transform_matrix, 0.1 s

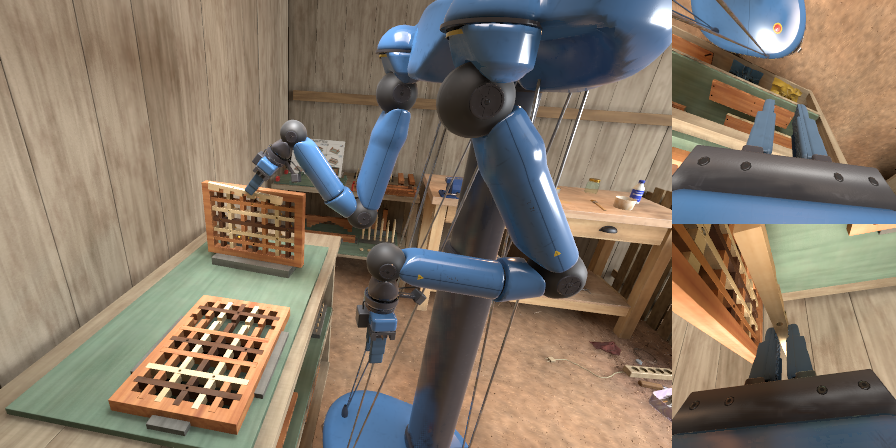R 490 -269 1164, 57 -20 -80, 26 96 -6, 13. L 183 198 942, 0 0 -100, 0 100 0, 24. Base. Camera 361 742 1472, -13 -91 -38, -99 11 6
right matrix: -0.778 0.258 0.573 0.490 0.174 0.965 -0.199 -0.269 -0.604 -0.055 -0.795 1.164; gripper: 0.013
left matrix: -1.000 0.001 0.002 0.183 0.001 1.000 -0.003 0.198 -0.002 -0.003 -1.000 0.942; gripper: 0.024
base: 0.000 0.000 0.000

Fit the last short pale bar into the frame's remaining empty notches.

right matrix: -0.787 0.256 0.562 0.493 0.186 0.966 -0.180 -0.227 -0.589 -0.037 -0.807 1.131; gripper: 0.000
